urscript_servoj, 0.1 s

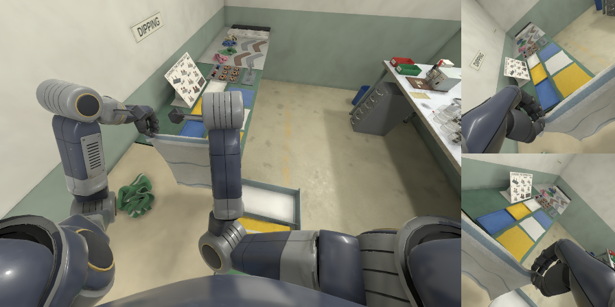R joints -72 54 37 105 -54 -104 4, 440 28 1267, 0 1 -100, 100 -3 0, 2, tips 15 40 123, 21 57 125, 4 56 125, -13 51 122, -28 52 109. L joints 46 50 -33 115 42 -112 8, 465 266 1267, 0 1 -100, -99 17 0, 0, tips 14 -41 123, 21 -56 125, 4 -55 124, -12 -51 122, -28 -53 109. Torso joints 801. Base. Head 0 54. Camera 107 2 1652, 58 0 -81, 0 -100 0
servoj([-1.2506, 0.9481, 0.6476, 1.8335, -0.9467, -1.8104, 0.0671]) # right
rq_move(251) # right
set_thumb([0.015, 0.040, 0.123]) # right
set_index([0.021, 0.057, 0.125]) # right
set_middle([0.004, 0.056, 0.125]) # right
set_ring([-0.013, 0.051, 0.122]) # right
set_little([-0.028, 0.052, 0.109]) # right
servoj([0.8002, 0.8647, -0.5834, 2.0040, 0.7317, -1.9468, 0.1463]) # left
rq_move(255) # left
set_thumb([0.014, -0.041, 0.123]) # left
set_index([0.021, -0.056, 0.125]) # left
set_middle([0.004, -0.055, 0.124]) # left
set_ring([-0.012, -0.051, 0.122]) # left
set_little([-0.028, -0.053, 0.109]) # left
set_torso([0.801])
set_base([0.000, 0.000, 0.0000])
set_head([-0.0002, 0.9501])

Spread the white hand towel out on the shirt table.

servoj([-1.2850, 1.0316, 0.7688, 1.9433, -1.0214, -1.7961, -0.1539]) # right
rq_move(255) # right
set_thumb([0.017, 0.055, 0.117]) # right
set_index([0.020, 0.047, 0.122]) # right
set_middle([0.004, 0.050, 0.123]) # right
servoj([0.7981, 0.9778, -0.7188, 2.0688, 0.8094, -1.9642, 0.4116]) # left
set_thumb([0.017, -0.054, 0.118]) # left
set_index([0.021, -0.046, 0.121]) # left
set_middle([0.004, -0.053, 0.123]) # left
set_ring([-0.012, -0.052, 0.122]) # left
set_base([0.000, 0.000, -0.0003])
set_head([0.0017, 0.9501])
